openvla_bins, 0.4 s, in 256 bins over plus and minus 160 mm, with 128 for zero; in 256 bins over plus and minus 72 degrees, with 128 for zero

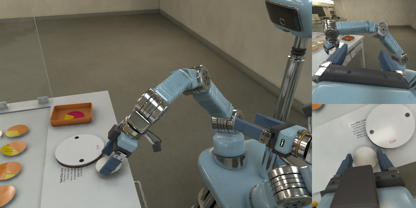R -145 166 793, -60 72 35, -10 -50 86, 75. L 247 48 707, -65 -32 69, 74 -9 66, 94. Camera 1362, -1 -86 -51

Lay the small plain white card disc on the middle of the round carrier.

128 124 126 128 128 128 196 128 128 128 128 128 128 255
